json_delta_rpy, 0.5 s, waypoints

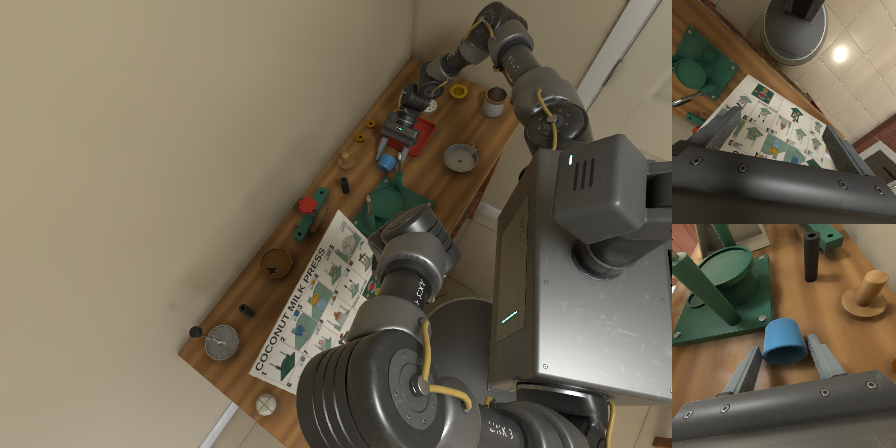R 417 -463 866, 28 74 -62, 94 -35 0, 62. L 326 25 1207, 0 0 -100, -10 99 0, 110. Base. Camera 308 251 1993, 19 -38 -91, -97 -20 -11

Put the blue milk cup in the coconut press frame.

{"right": {"position": {"x": -0.1, "y": -0.4, "z": 0.7}, "grip": 0.44}, "left": {"position": {"x": -0.5, "y": 0.4, "z": 0.3}}, "base": {"forward": 0.0, "left": 0.0, "turn_left": 0.1}}
